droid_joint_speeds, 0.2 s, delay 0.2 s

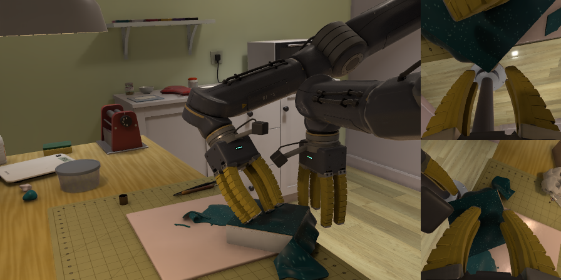R joints 62 -16 -50 18 111 -109 -74, 606 165 66, -46 46 -76, 70 71 0, 42. L joints 59 29 -90 105 -151 101 -110, 485 96 26, 0 0 -100, 40 -92 0, 59. Camera 646 889 406, 7 -96 -26, -100 -6 -4

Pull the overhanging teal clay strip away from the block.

[0.02, -0.03, 0.00, -0.07, -0.01, 0.01, -0.03, 0.63, -0.01, 0.00, -0.01, -0.01, 0.00, -0.01, 0.00, 0.48]
